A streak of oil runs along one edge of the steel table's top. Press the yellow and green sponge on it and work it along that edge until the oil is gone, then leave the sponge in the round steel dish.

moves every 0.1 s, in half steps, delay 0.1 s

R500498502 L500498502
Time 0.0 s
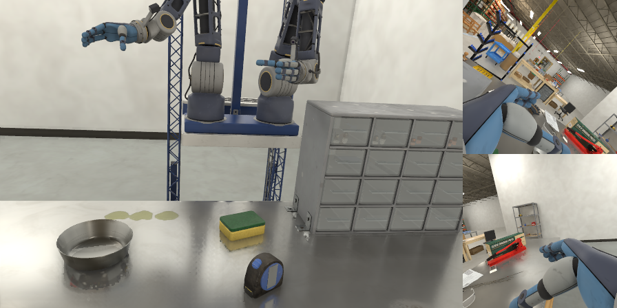C519 R419510491491545411402479500081t513490603i518589604m503590605r489590602e477449593 L527516473409493460460499592080t513510603i518411604m503411605r489410602e562453557

R506496489501496504500
R512490469502490510500
R522486447504482518500
R529482431504476522500
R535482421503472524500
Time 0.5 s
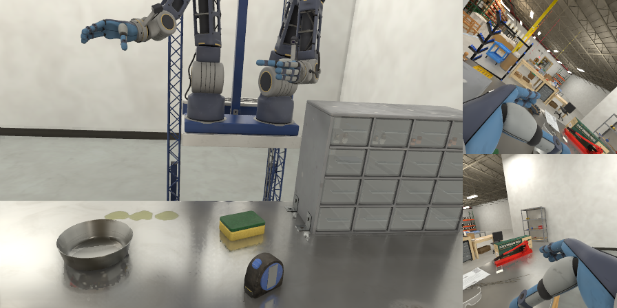C519 R423508483495546411405471490081t513490603i518589604m503590605r489590602e477449588 L527516473409493460460499591080t513510603i518411604m503411605r489410602e562453558

R539486421503472524500
R543494420505470524500
R547500421506470521500
R550506423506468519500
R554514426506468519500
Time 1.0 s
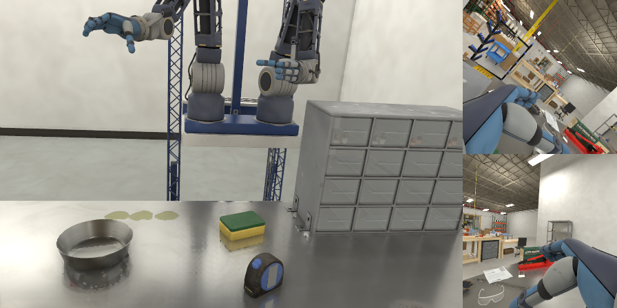C519 R435507461509550414419453464081t513490603i518589604m503590605r489590602e479448570 L527516473409493460460499591080t513510603i518411604m503411605r489410602e562453558

R557522429508468517500
R561526430509468514500
R562534434509466513500
R565540438509466513500
R566546444509466513500
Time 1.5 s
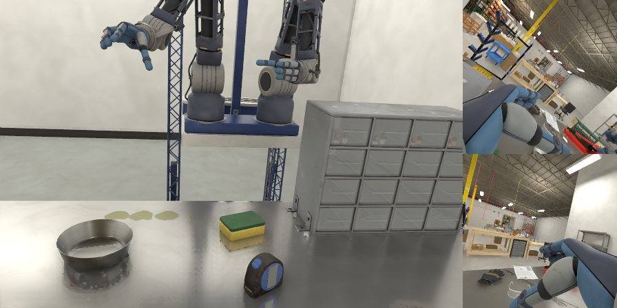C519 R451515442526559424442447439081t513490603i518589604m503590605r489590602e483452552 L527516473409493460460499591080t513510603i518411604m503411605r489410602e562453558

R567550448510466510500
R566554454512464508500
R565558458512466508500
R566564464511466506500
R567568470513466505500e510540437
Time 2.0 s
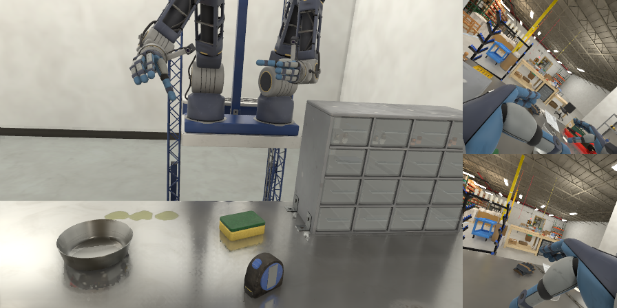C519 R470530429542569441469450419081t513490603i518589604m503590605r489590602e484459534 L527516473409493460460499591080t513510603i518411604m503411605r489410602e562453558

R567570476513466505500
R565574481515466505500
R563576487515466503500
R560578492515466501500
R559580498516466501500
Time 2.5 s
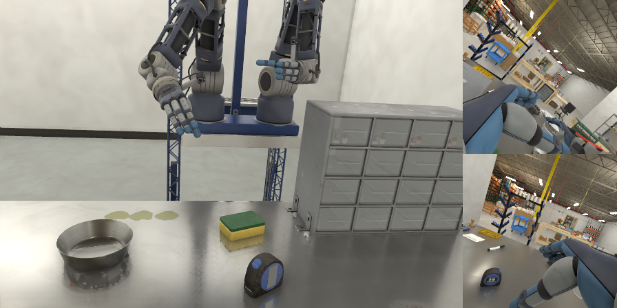C519 R488550424554577466499461408081t513490603i518589604m503590605r489590602e485470519 L527516473409493460460499591080t513510603i518411604m503411605r489410602e562453558

R558582503517466503500
R555582509516466501500e510558449
R551584512516468501500
R548586517518468500500
R545586521518468500500
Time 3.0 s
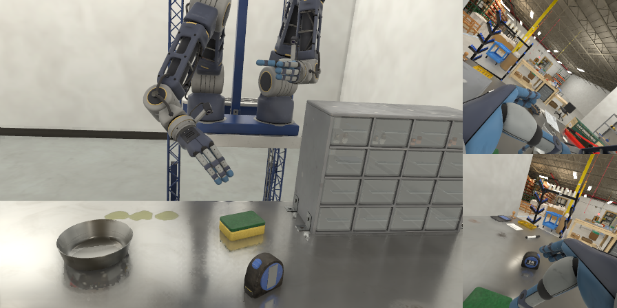C519 R503573426558581496528476407081t513490603i518589604m503590605r489590602e487484505 L527516473409493460460499591080t513510603i518411604m503411605r489410602e562453558

R539574523516472501500
R530556518513480502500
R517532511506488501500
R507512505
hold
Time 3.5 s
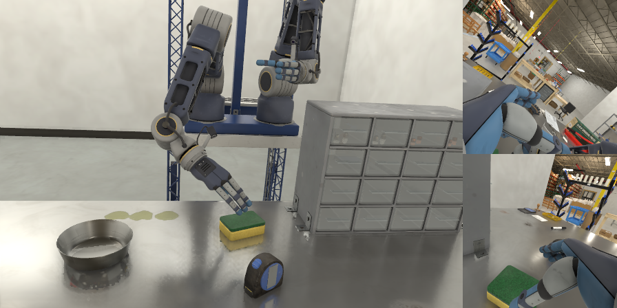C519 R510589431557581517546486412081t513490603i518589604m503590605r489590602e489497498 L527516473409493460460499591080t513510603i518411604m503411605r489410602e562453558

R500498502500500500500
Rt500501500i500499500m500499500r500499500
R503510504t500504501i500498501r500498500
R509530506t500505501i500497501m500498500r500496500
R514548507t500502501m500496500
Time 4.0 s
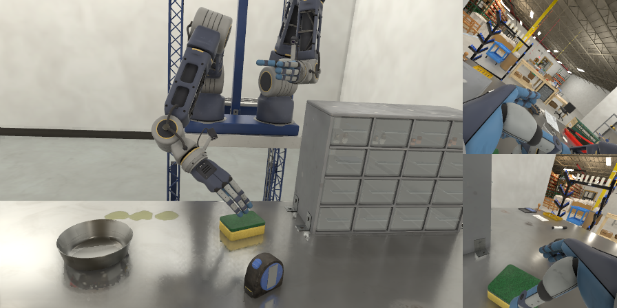C519 R511590431557581517546486412081t513492604i518588605m503589605r490588602e489498497 L527516473409493460460499591080t513510603i518411604m503411605r489410602e562453558

R518556509t500501500m500499500r500499500
R516552509t500504501i500499500r500498500
R514546507t500506501i500498500m500500501
R509530506t500502501i500499500m500499500
R505512503t500503501i500499501m500498500
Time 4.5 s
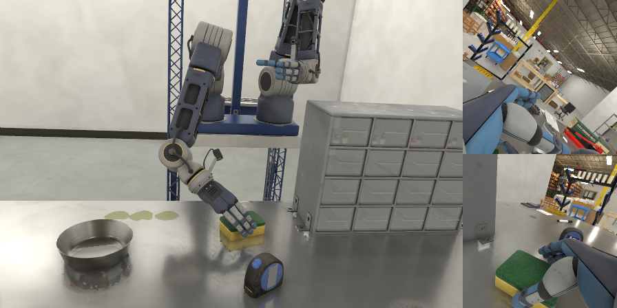C519 R515604433557580517546487412076t513497605i518584605m503587606r490585602e490507493 L527516473409493460460499591080t513510603i518411604m503411605r489410602e562453558

R500500502t500502500
Rm500499500r500496500
Rt500507499i500490500m500489500r500488500
Rt500507499r500488500
Rt500508499i500492499m500489500r500488500
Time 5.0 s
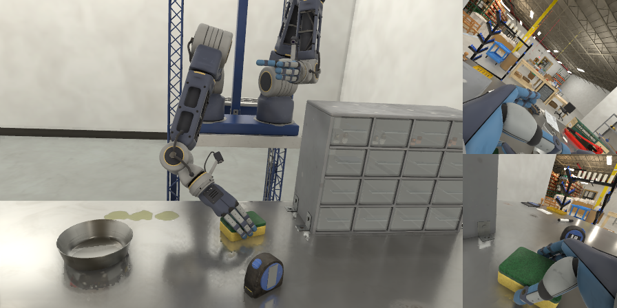C519 R515605433557581517546486412064t513502605i518578606m503580606r490577602e490508493 L527516473409493460460499591080t513510603i518411604m503411605r489410602e562453558

Rt500510500i500492499m500488500r500488500
Rt499512500i500490500m500488500r500489500
Rt499500500i500489500m500489500r500495500
Rt499503500i500499500m500500499
Rt500506499i500500499m500501499r500498500
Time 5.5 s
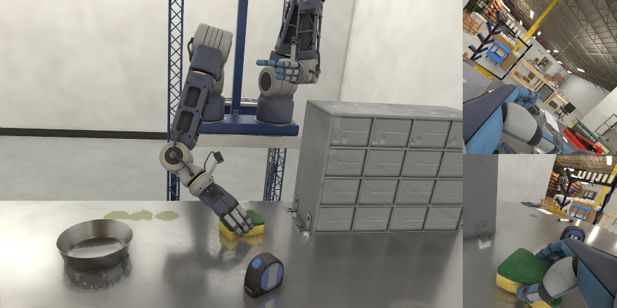C519 R515605433557581517546486412049t513504605i517567606m503566606r489566603e490508493 L527516473409493460460499591080t513510603i518411604m503411605r489410602e562453558

Rt500509500
Ri500498500
hold
hold
hold
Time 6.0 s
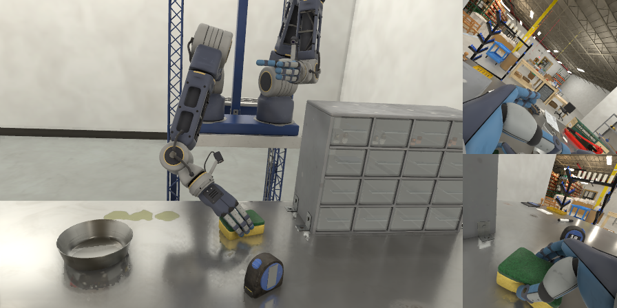C519 R515605433557581517546486412050t513507605i517569605m503569605r489566603e490508493 L527516473409493460460499591080t513510603i518411604m503411605r489410602e562453558

hold
R500496502
hold
hold
R499494504
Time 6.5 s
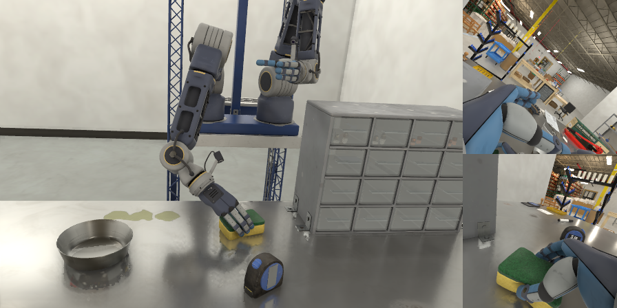C519 R515605433557581517546486412050t513507605i517569605m503569605r489566603e490508493 L527516473409493460460499591080t513510603i518411604m503411605r489410602e562453558

R499472504
R496450503500504500500
R487452509500518500500e506452521
R476466513500530500500e505452524
R471480516500536500500e502460520
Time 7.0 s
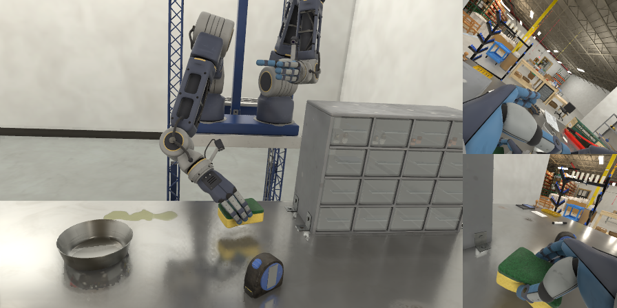C519 R513597434558580512538486408050t513507605i517569605m503569605r489566603e490501496 L527516473409493460460499592080t513510603i518411604m503411605r489410602e562453558

R471488516500536500500
R473494518500536500500
R473498516500536500500
R473498516500536500500
R471498516500538500500
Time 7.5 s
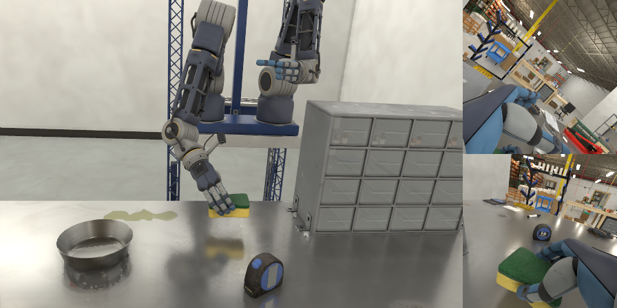C519 R506595437559580492506486401050t513507605i517569605m503569605r489566603e491492501 L527516473409493460460499592080t513510603i518411604m503411605r489410602e562453558

R471498518500538500500
R473498516500536502500
R473498516500536502500
R473498516500538500500
R475498515498538500500e535496509
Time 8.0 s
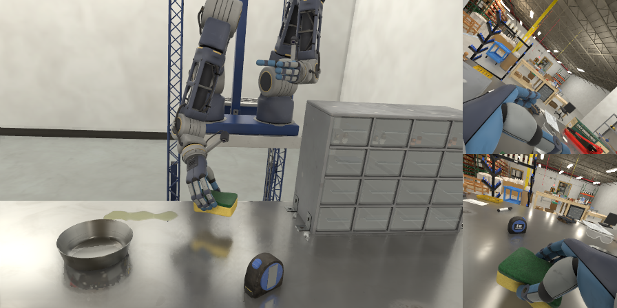C519 R498595440553581473472487405050t513507605i517569605m503569605r489566603e495488504 L527516473409493460460499592080t513510603i518411604m503411605r489410602e562453558

R473498516498536500500e538498508
R473498516500536500500
R473498516500538500500
R475498515500538502500
R475500515500536502500
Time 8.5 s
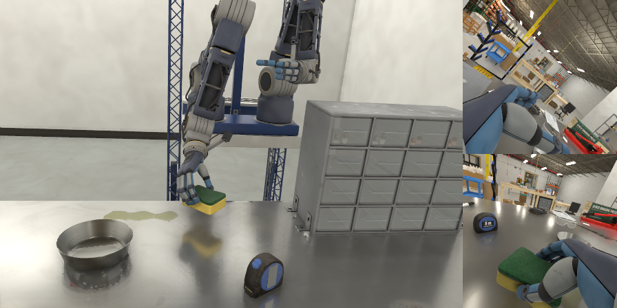C519 R490594443540580457441486420050t513507605i517569605m503569605r489566603e504487507 L527516473409493460460499591080t513510603i518411604m503411605r489410602e562453558

R475498515500536500500
R473500516500538500500
R474498513500538500500
R474500513500536500500
R474502513498536500500
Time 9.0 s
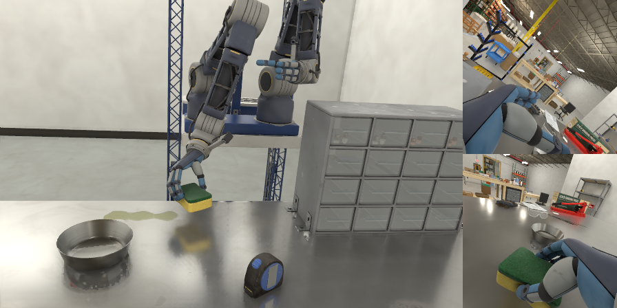C519 R483595446524581446418487444050t513507605i517569605m503569605r489566603e512487509 L527516473409493460460499591080t513510603i518411604m503411605r489410602e562453558

R476508513500534502500
R484518509500526502500
R491526506500514500500
R495520503500506500500
hold
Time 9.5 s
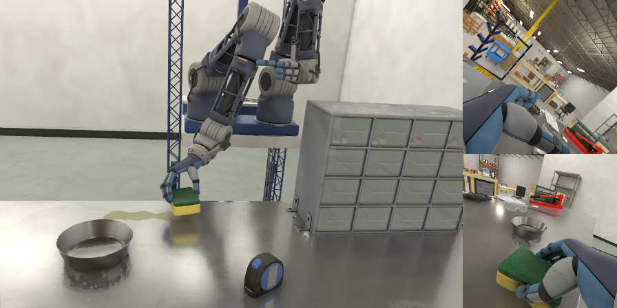C519 R478599448511581442408486464050t513507605i517569605m503569605r489566603e520492509 L527516473409493460460499591080t513510603i518411604m503411605r489410602e562453558

hold
hold
hold
Re487496497
Re472490491
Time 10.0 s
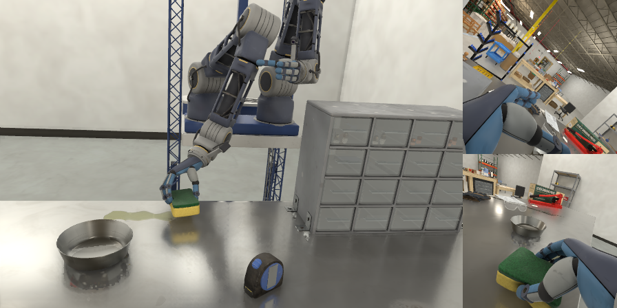C519 R478600448511581442408486464050t513507605i517569605m503569605r489566603e521493509 L527516473409493460460499591080t513510603i518411604m503411605r489410602e562453558

R500506502e471496488
R500522502e484518483
R498534502
R490528500
R485516499
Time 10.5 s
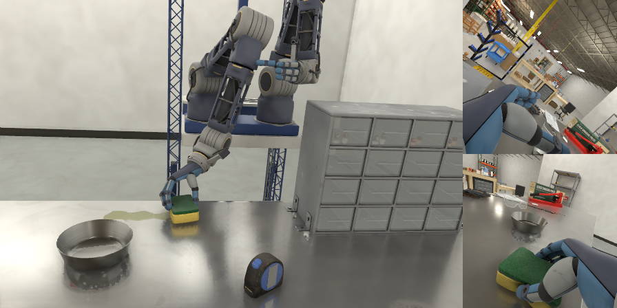C519 R477605448510581442408486464050t513507605i517569605m503569605r489566603e516496505 L527516473409493460460499591080t513510603i518411604m503411605r489410602e562454558

R480506500
R478502500
R478500500
R477500499
R475500499
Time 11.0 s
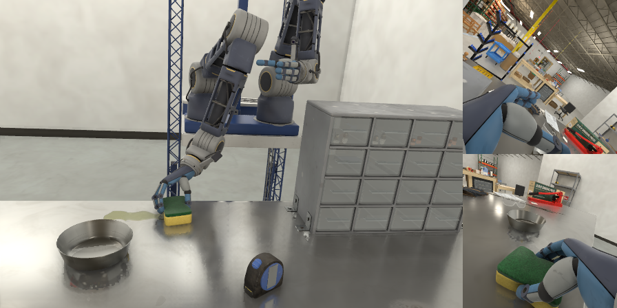C519 R472606447510581442408486464050t514507605i518569605m503569605r489566603e512498503 L527516473409493460460499591080t513510603i518411604m503411605r489410602e562453558

R473500499
R469498500
R465498499
R461500498
R461500498
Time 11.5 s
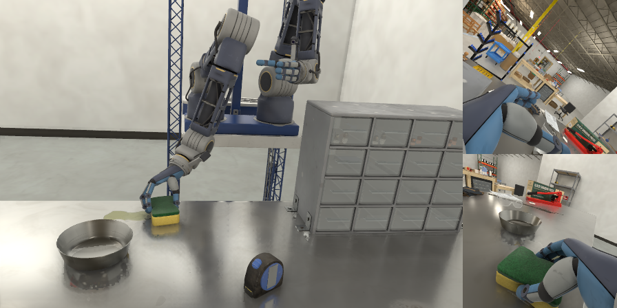C519 R465606446510581442408486464050t514507605i518569605m503569605r489566603e507498501 L527516473409493460460499591080t513510603i518411604m503411605r489410602e562453558

R461500498
R460498496
R460498496
R459500498
R459500498
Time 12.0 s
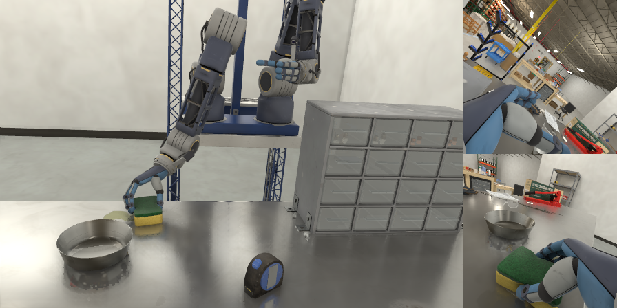C519 R454606445510581442408486464050t514507605i518569605m503569605r489566603e498498498 L527516473409493460460499591080t513510603i518411604m503411605r489410602e562453558

R461500498
R461498498
R461498498
R460500496
R461500498
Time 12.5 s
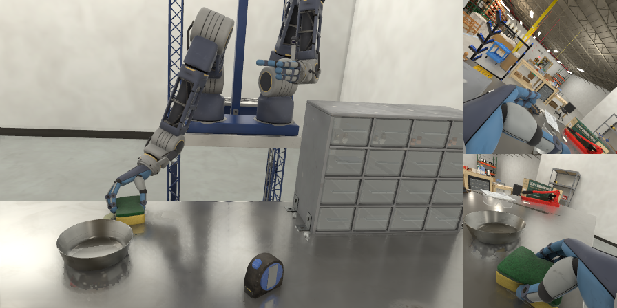C519 R444606444510581442408486464050t514507605i518569605m503569605r489566603e490499497 L527516473409493460460499591080t513510603i518411604m503411605r489410602e562453558

R461500498
R465500497e479508496
R469500498
R473498499
R475498499
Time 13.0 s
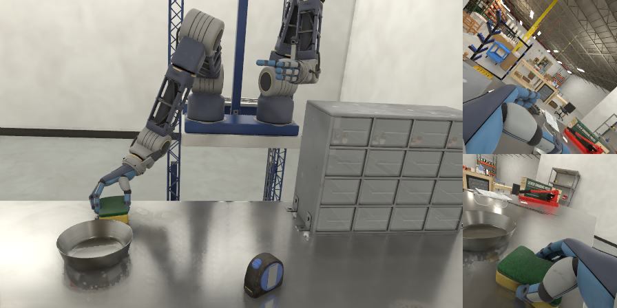C519 R435606443510581442408486464050t514507605i518569605m503569605r489566603e483500496 L527516473409493460460499591080t513510603i518411604m503411605r489410602e562454558

R477498499
R477500499
R477498499
R479492498
R484478499
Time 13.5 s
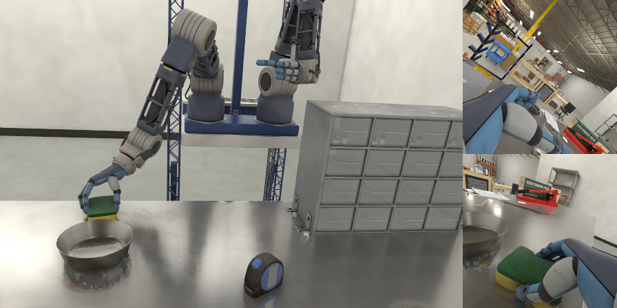C519 R428606442510581442408486464050t514507605i518569605m503569605r489566603e478500496 L527516473409493460460499591080t513510603i518411604m503411605r489410602e562454558

R492450500
R500430492
R513424465
R524436436
R530464414
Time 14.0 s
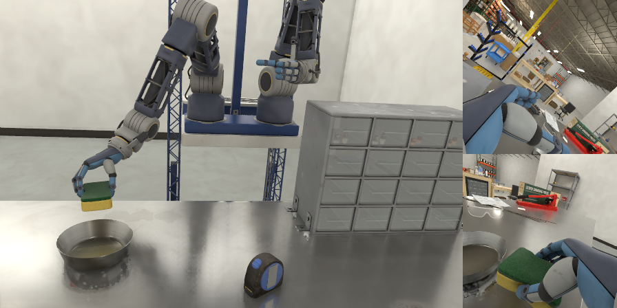C519 R429592436511581442408486464050t514507605i517569605m503569605r489566603e478491501 L527516473409493460460499591080t513510603i518411604m503411605r489410602e562454558

R531486412
R526496427
R517498452
R508498478
R503498495
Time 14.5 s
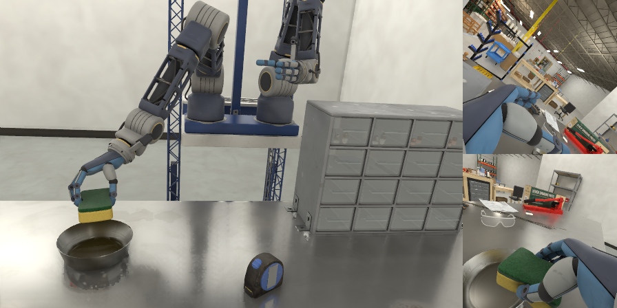C519 R435589418511581442408486464050t514507605i517569605m503569605r489566603e486495499 L527516473409493460460499591080t513510603i518411604m503411605r489410602e562453558

hold
hold
R509498476
R518500449
R524510436
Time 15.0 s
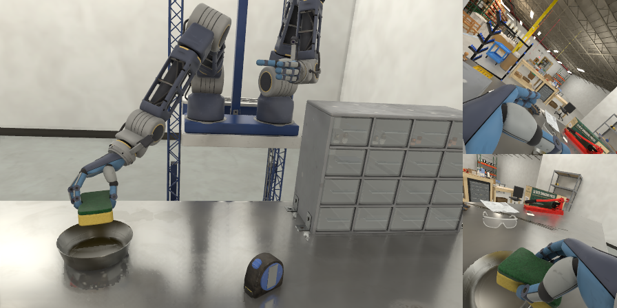C519 R437589414511581442408486464050t514507605i517569605m503569605r489566603e487497498 L527516473409493460460499591080t513510603i518411604m503411605r489410602e562453558

R521524441
R514540460
R507550484
R502550498
R500546502e503542487
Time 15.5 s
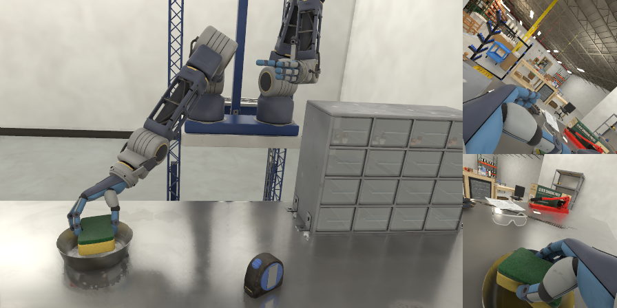C519 R440599403511581442408486464050t514507605i517569605m503569605r489566603e492511492 L527516473409493460460499591080t513510603i518411604m503411605r489410602e562453558

R498526502498500500500e505528493
R500508502
hold
hold
hold
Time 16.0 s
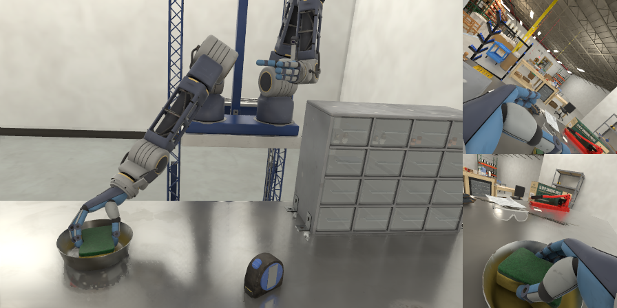C519 R440604403510581442408486464050t514507605i517569605m503569605r489566603e492516491 L527516473409493460460499591080t513510603i518411604m503411605r489410602e562454558

Rt499502500i500502500m500502500r500503500
Rt499495500i500508500m500509500r500511500
Rt499490500i500512500m500513500r500515500
Rt499490500i500511500m500511500r500514499
hold
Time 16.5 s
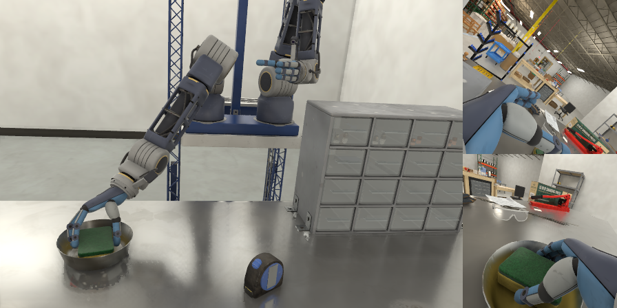C519 R440604403510581442408486464067t513500605i518579606m503579605r489578603e492516491 L527516473409493460460499591080t513510603i518411604m503411605r489410602e562454558

Rt500498500i500502500r500503499
hold
R500494502
R500472502
R501444506t500498500i500502500m500502500r500502500
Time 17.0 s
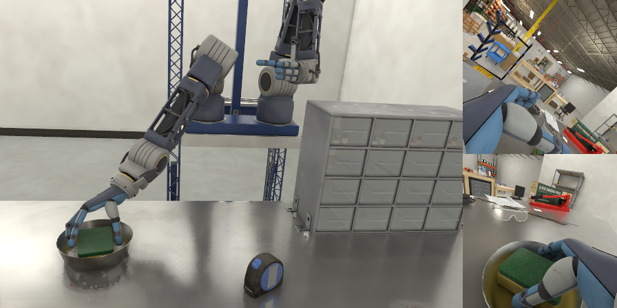C519 R440603403510581442408486464075t512496605i518583606m503583605r489583602e492516491 L527516473409493460460499591080t513510603i518411604m503411605r489410602e562454558

R504420520
R508412539t500495499i500504499m500505500r500505500
R514412556
R517422562t500496499i500504499m500504500r501504500
R515438554
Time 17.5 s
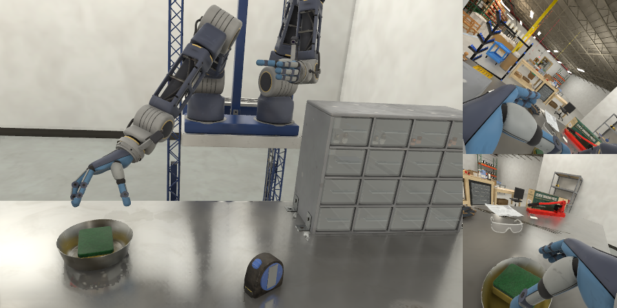C519 R443583412510580442408486464081t512491604i518587605m503588605r489588602e494497498 L527516473409493460460499592080t513510603i518411604m503411605r489410602e562454558

R508456541r500501500
R505476524
hold
hold
hold
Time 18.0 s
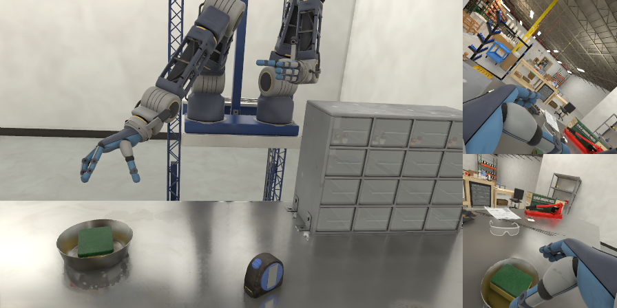C519 R444575419510581442408486464081t512490603i518588604m503589605r489590602e496486505 L527516473409493460460499592080t513510603i518411604m503411605r489410602e562454558

hold
hold
hold
hold
hold
